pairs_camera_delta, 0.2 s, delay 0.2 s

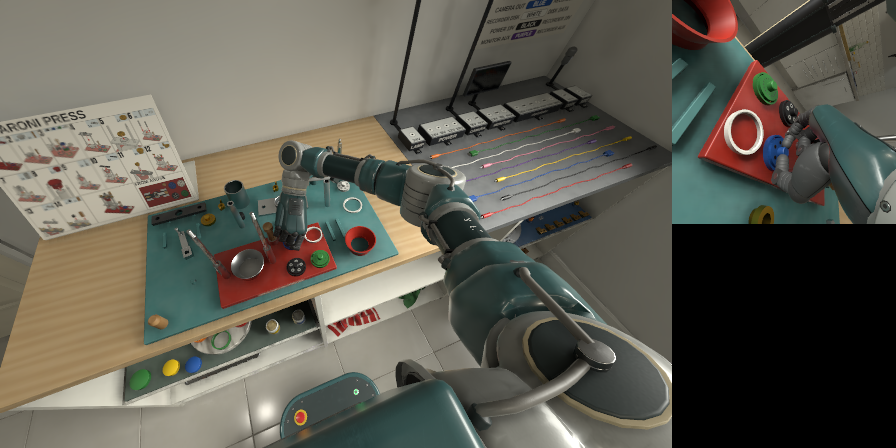R -124 47 699, -36 63 69, 21 77 -60, 3, tips 18 34 106, 19 58 108, 6 45 64, -10 42 57, -22 42 52. Base. Camera 640, 0 -56 -83

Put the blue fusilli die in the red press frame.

position x=-1 y=+0 z=+1 grip=-3 thumb thumb_x=+1 thumb_y=+7 thumb_z=-3 index index_x=+1 index_y=-8 index_z=-4 middle middle_x=+0 middle_y=+0 middle_z=-1 ring ring_x=+0 ring_y=+1 ring_z=-1 little little_x=+0 little_y=+0 little_z=-1 | base forward=+0 left=+0 turn_left=+0.0
